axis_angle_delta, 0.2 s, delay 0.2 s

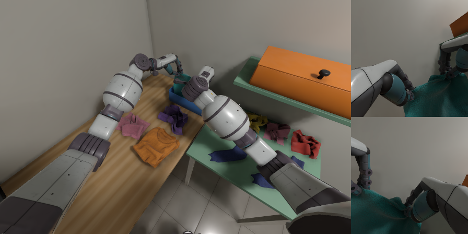R 772 -248 215, 50 -25 -83, 59 -60 54, 0, tips 23 48 153, 32 67 155, 3 61 154. L 873 -120 221, 14 -57 -81, -57 62 -54, 0, tips 21 -46 153, 30 -65 155, 5 -63 155. Base. Head -7 51. Camera 156 -9 695, 62 -8 -78, -12 -99 0

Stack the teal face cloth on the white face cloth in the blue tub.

right position: 2.7 -2.5 -1.9; rotation: 0.02 -1.00 -0.07 0.1; thumb: 0.2 3.5 -1.6; index: -0.4 -2.5 -1.2; middle: 0.3 -1.1 -0.6
left position: 3.1 -2.7 -1.9; rotation: 0.44 -0.65 0.62 0.3; thumb: 0.5 -3.7 -1.7; index: -0.1 2.6 -1.2; middle: 0.2 1.2 -0.7
base: 0.0 0.0 0.0
